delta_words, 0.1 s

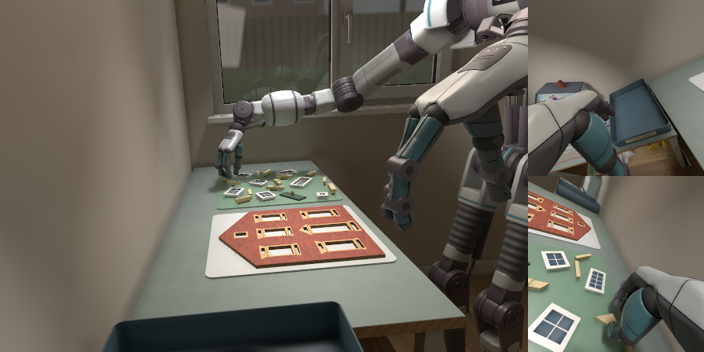R -145 356 1381, -1 100 0, -56 -1 -83, 30, tips 21 33 153, 30 83 155, 6 83 154. L 200 136 376, 0 100 0, 95 0 30, 119, tips 21 13 152, 30 -130 154, 6 -130 154. Base. Camera 418, -1 26 96, 100 5 0

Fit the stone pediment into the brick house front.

R down 4 away 2 tipaway 0 open 1t500500500i500500500m500500500 L right 0 B500500500
